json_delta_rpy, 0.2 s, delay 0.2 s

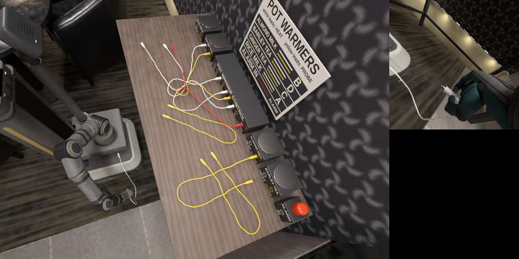R 127 -391 345, -1 10 -99, 100 9 -1, 1, tips 15 29 90, 15 47 92, 6 38 53. Base. Camera 288 -558 1591, 26 34 -90, 94 -31 16

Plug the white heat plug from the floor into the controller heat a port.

{"arm": {"position": {"x": 0.3, "y": -1.7, "z": 41.3}, "rotation": {"roll": 0.1, "pitch": -0.1, "yaw": -1.5}, "grip": 0.00}}
